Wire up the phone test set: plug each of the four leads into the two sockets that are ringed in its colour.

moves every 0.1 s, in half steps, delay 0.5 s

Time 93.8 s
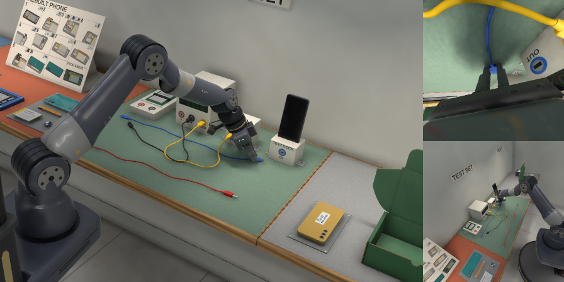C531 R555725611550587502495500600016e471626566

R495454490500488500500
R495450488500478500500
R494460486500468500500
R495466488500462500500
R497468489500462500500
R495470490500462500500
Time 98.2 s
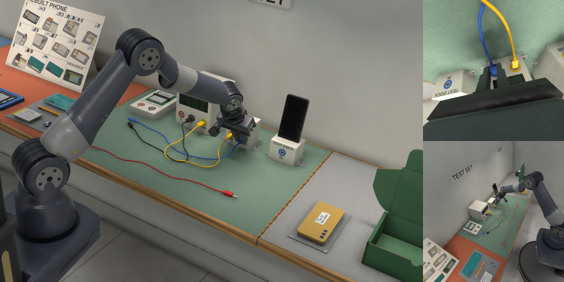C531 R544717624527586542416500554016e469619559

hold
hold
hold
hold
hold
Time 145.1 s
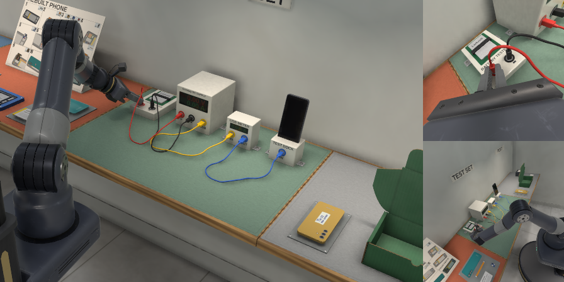C531 R457716683573557538546501411011e415628596

hold
R500494497500500500514
hold
hold
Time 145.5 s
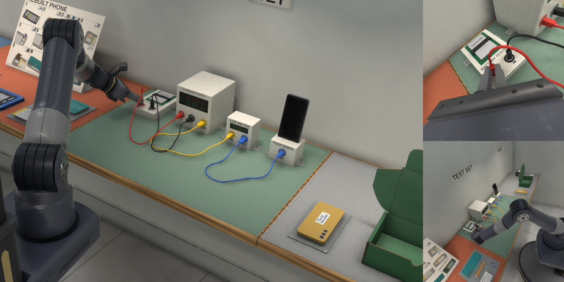C531 R457716683572559537546500411011e415627595

hold
hold
hold
R482482487
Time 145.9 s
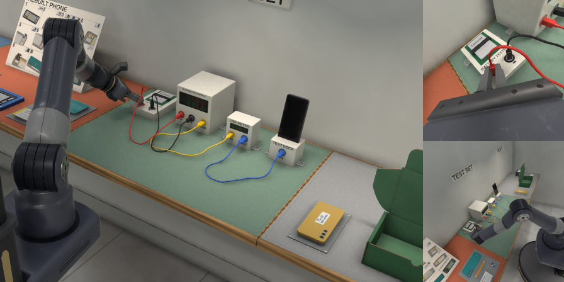C531 R457715683571559537546500411020e415627595

R460464475500500500507
R447444463
R442432457500500500522
R446424452
R454422449500500500523
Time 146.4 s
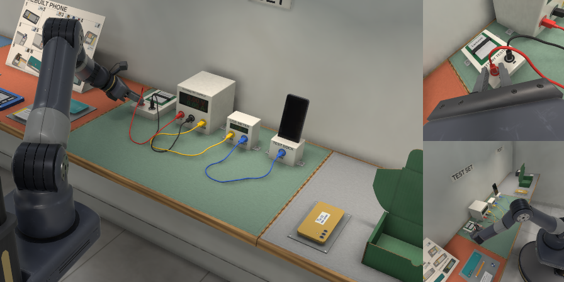C531 R457715683571560537546500411025e415627595

R461418447
R466418448500500500513
R476434457
R484450467
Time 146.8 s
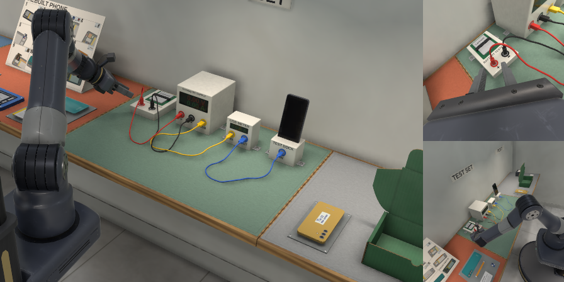C531 R445702675571559537546500411045e408614583

R492474482
R500492494
hold
R501498499
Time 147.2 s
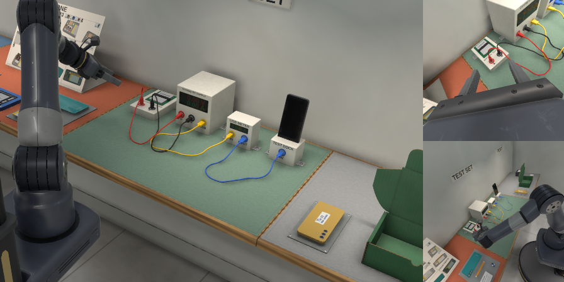C531 R436684664571559538546500411070e406604569

hold
hold
hold
hold
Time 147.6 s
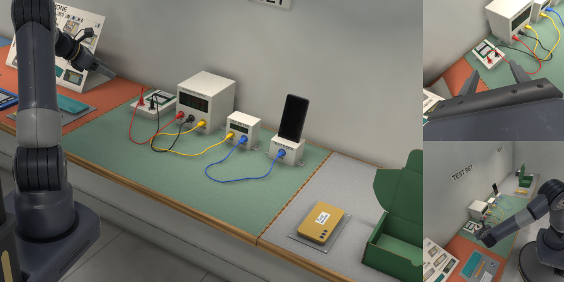C531 R434680661571559537546500411070e406603566

hold
hold
hold
hold
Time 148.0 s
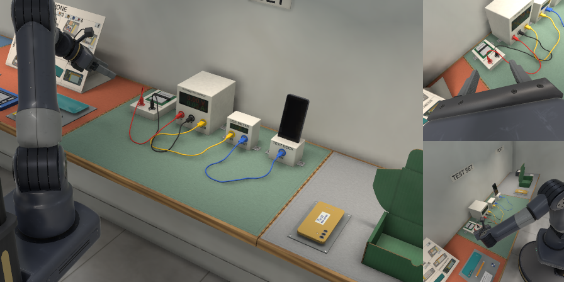C531 R434680661571559537546500411070e406603566

hold
hold
hold
hold
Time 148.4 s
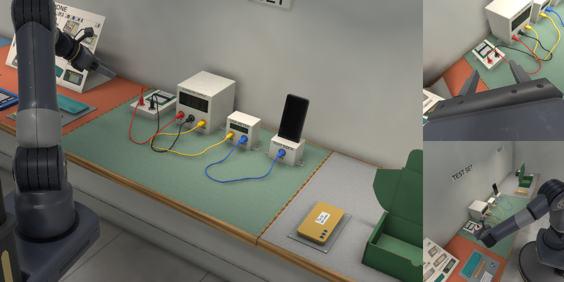C531 R434680661571559537546500411070e406603566

done
